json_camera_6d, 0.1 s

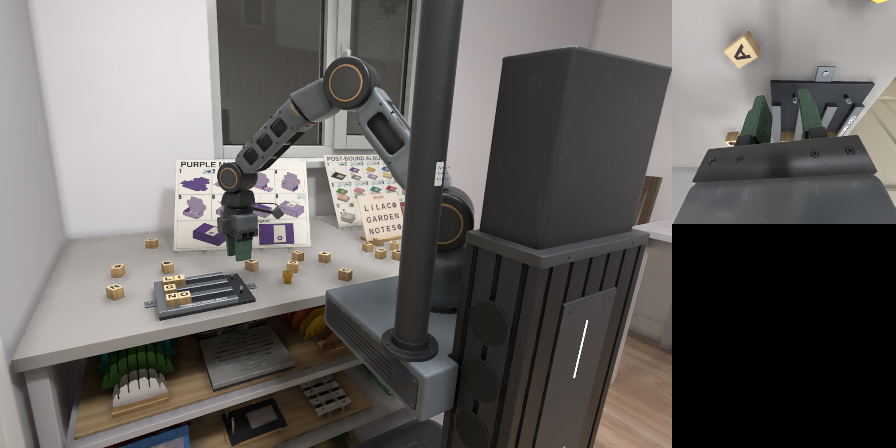R -239 71 909, -5 97 24, 65 21 -73, 35. Base. Camera 1119, 3 -97 -26
{"arm": {"position": [-0.239, 0.071, 0.909], "rotation": [0.758, -0.123, 0.641, 0.651, 0.212, -0.729], "gripper": 0.035}, "base": [0.000, 0.000, 0.000]}

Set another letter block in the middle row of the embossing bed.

{"arm": {"position": [-0.183, 0.063, 0.945], "rotation": [0.681, -0.157, 0.715, 0.731, 0.201, -0.652], "gripper": 0.035}, "base": [0.000, 0.000, 0.000]}
